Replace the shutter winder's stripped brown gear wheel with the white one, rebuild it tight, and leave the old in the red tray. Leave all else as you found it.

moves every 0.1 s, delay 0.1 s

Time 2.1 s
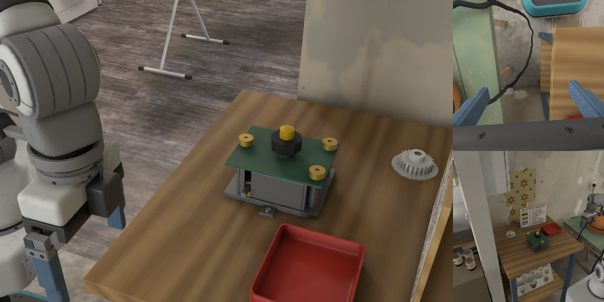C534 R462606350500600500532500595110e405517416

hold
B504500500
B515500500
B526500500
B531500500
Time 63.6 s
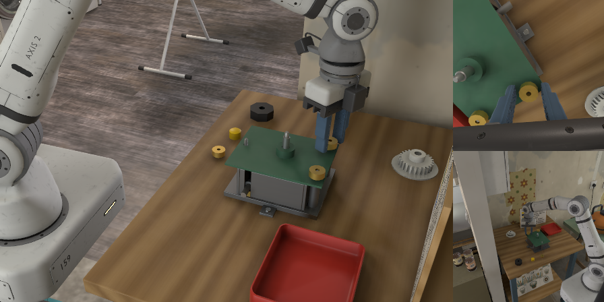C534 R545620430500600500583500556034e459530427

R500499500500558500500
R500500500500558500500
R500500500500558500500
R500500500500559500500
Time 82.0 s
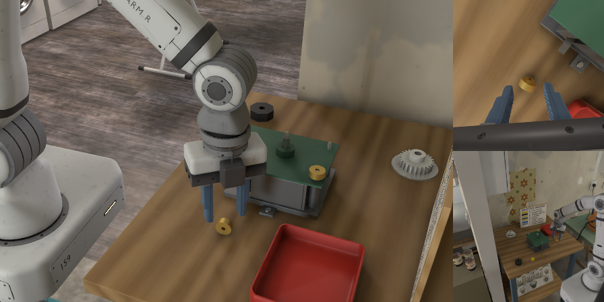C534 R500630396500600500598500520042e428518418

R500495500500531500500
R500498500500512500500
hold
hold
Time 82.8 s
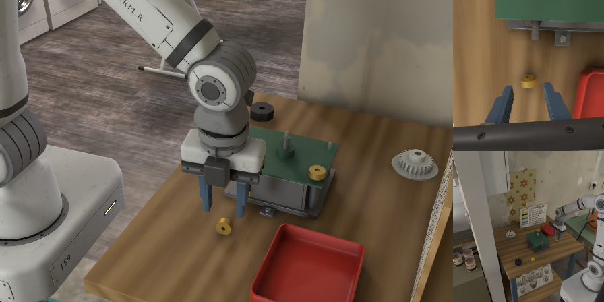C534 R500628395502599510597501474042e427518417

R499500497517500495500
R499501496517500495500
R499501496517500495500
R499501497518500496500
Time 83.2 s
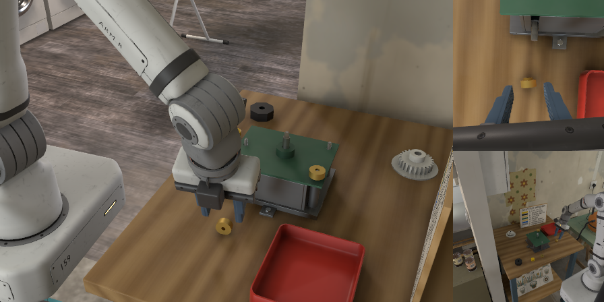C534 R499628394509594534597500475042e429519411

R499501497518500496500
R499501496517500495500
R499500497517500495500
R499502498516500496500
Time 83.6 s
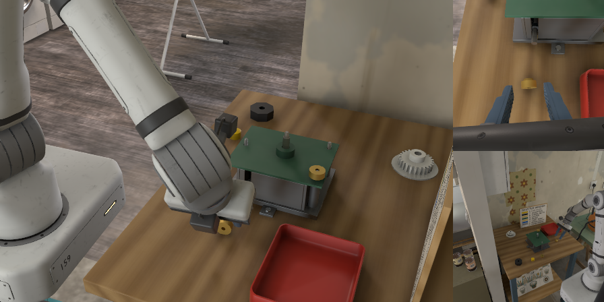C534 R499629393515581556597500475042e434522403

R501513503510500497500
R502523508504500499500
R502521511
R502513509
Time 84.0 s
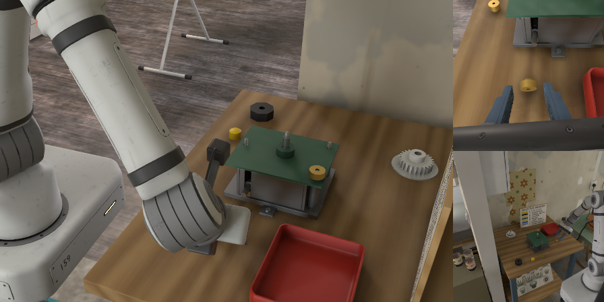C534 R499634394518571568597500475042e440526396

R501505505
hold
hold
R500500500500500500460
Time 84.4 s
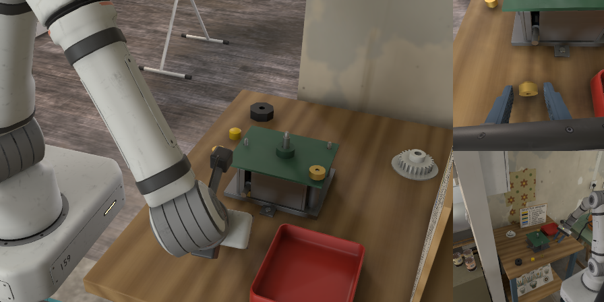C534 R500637396518571568597500475042e442527395

R500499500500500500460
R500499500500500500460
hold
hold
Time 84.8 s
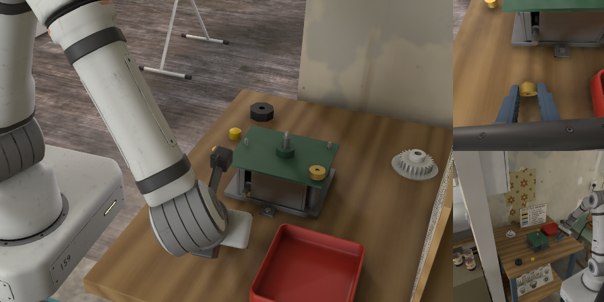C534 R500637396518571568597500475024e442527395

hold
R500498500
R500487500
R500474500
R499467500
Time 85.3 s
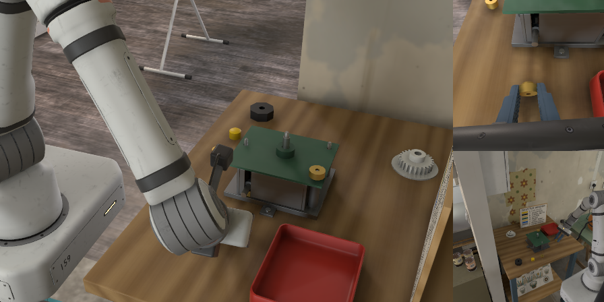C534 R500635396518571569597500475023e441526396

R500467500
R500468500
R502469501499500500500
R509473504493501502500
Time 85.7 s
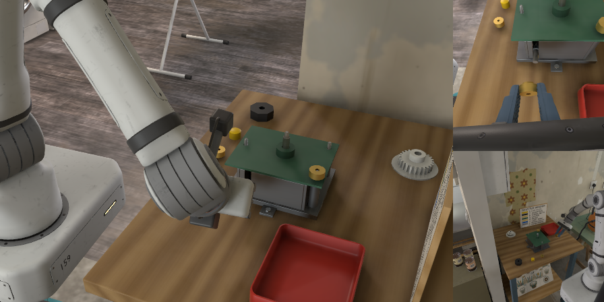C534 R500620396518571568597500475023e432521403

R518479507487502504500
R523483509483502505500
R523484508482502505500
R522484508483502505500
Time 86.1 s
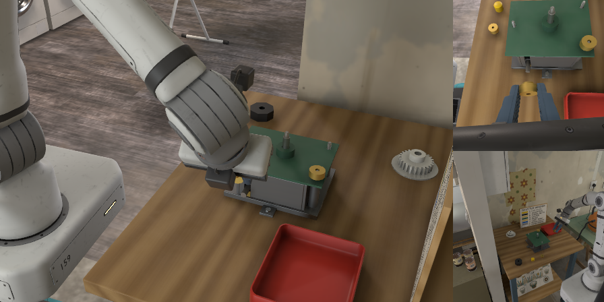C534 R506612398515582555596500473023e429519410

R522484509483502505500
R523484509483502505500
R523484509482502505500
R526490510483502505500
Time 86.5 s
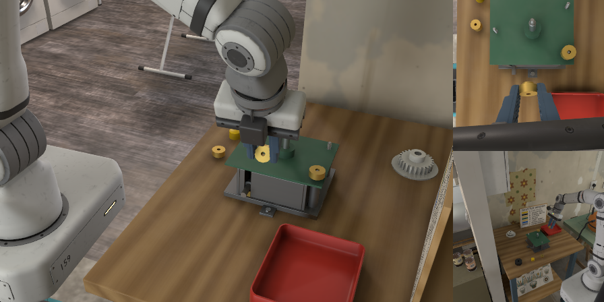C534 R516604403509595529595500470023e430519416

R528496511484501505500
R530500512484501505500
R530500512484501506500
R530500512484501506500
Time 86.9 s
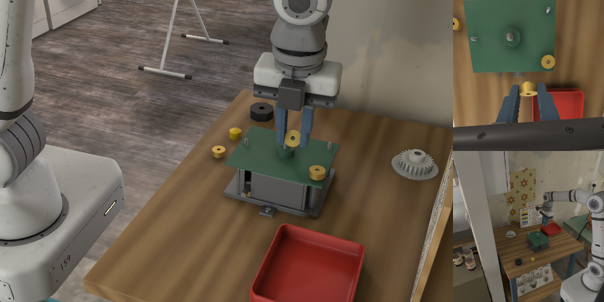C534 R527603407503600508595500468023e437521419

R530501511484501505500
R529501512484501505500
R528501512484501506500
R527507510484501506500
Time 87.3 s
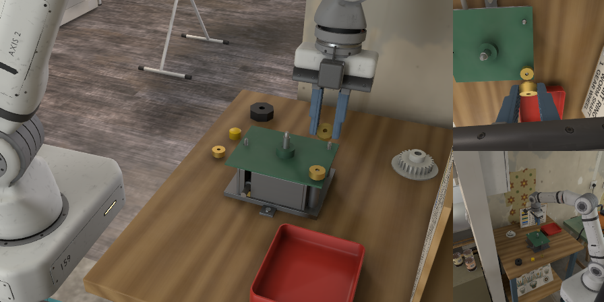C534 R539603412495599485594500466023e452526423

R524513509483501506500
R522516509483502507500
R522516509483502507500
R522517508483502507500
